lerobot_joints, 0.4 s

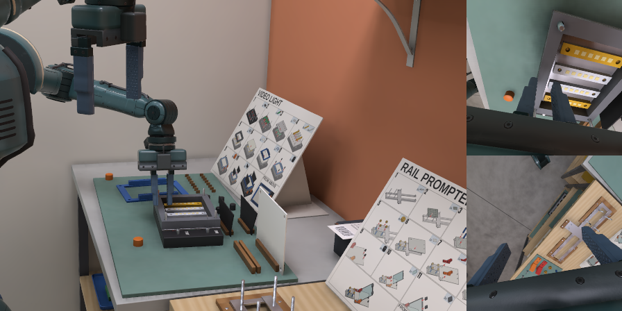R joints 143 59 -103 109 -53 112 -100, 333 -269 444, 0 0 -100, 43 90 0, 110. L joints 34 74 -47 112 82 -76 -50, 384 336 78, 4 -20 -98, 99 16 0, 22. Torso joints 436. Base. Camera 431 -1147 620, 8 96 -28, 100 -7 4
{"right_j1.pos": 143.0, "right_j2.pos": 58.7, "right_j3.pos": -102.7, "right_j4.pos": 109.2, "right_j5.pos": -52.7, "right_j6.pos": 111.6, "right_j7.pos": -100.2, "right_grip.pos": 100, "left_j1.pos": 33.8, "left_j2.pos": 74.1, "left_j3.pos": -46.5, "left_j4.pos": 111.7, "left_j5.pos": 82.3, "left_j6.pos": -76.4, "left_j7.pos": -49.6, "left_grip.pos": 20, "t1.pos": 436.2, "forward.pos": 0.0, "left.pos": 0.0, "turn_left.pos": 0.0}

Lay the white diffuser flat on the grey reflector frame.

{"right_j1.pos": 143.0, "right_j2.pos": 58.7, "right_j3.pos": -102.7, "right_j4.pos": 109.2, "right_j5.pos": -52.7, "right_j6.pos": 111.6, "right_j7.pos": -100.1, "right_grip.pos": 100, "left_j1.pos": 49.1, "left_j2.pos": 58.2, "left_j3.pos": -46.9, "left_j4.pos": 103.5, "left_j5.pos": 77.3, "left_j6.pos": -94.8, "left_j7.pos": -43.6, "left_grip.pos": 20, "t1.pos": 436.2, "forward.pos": -0.1, "left.pos": 0.0, "turn_left.pos": 0.0}
